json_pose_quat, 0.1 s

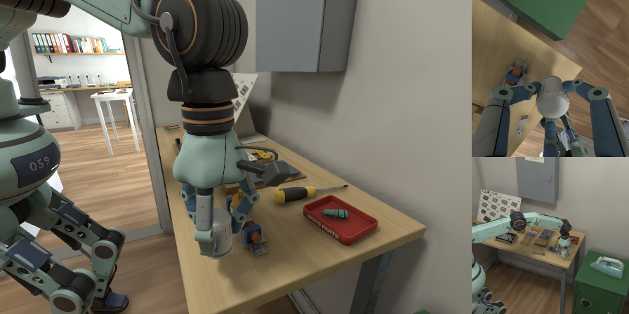R 587 -326 80, 0 -1 -100, -92 -39 0, 38, tips 0 -24 145, 24 15 146, -24 14 146. Camera 622 -576 296, -2 92 -38, 100 1 -3
{"arm": {"position": [0.587, -0.326, 0.080], "rotation": [0.004, 0.835, -0.551, 0.002], "gripper": 0.038, "thumb": [0.000, -0.024, 0.145], "index": [0.024, 0.015, 0.146], "middle": [-0.024, 0.014, 0.146]}}

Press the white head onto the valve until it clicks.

{"arm": {"position": [0.592, -0.307, 0.123], "rotation": [0.004, 0.873, -0.488, 0.002], "gripper": 0.023, "thumb": [0.000, 0.010, 0.124], "index": [-0.017, -0.010, 0.113], "middle": [0.018, -0.010, 0.113]}}
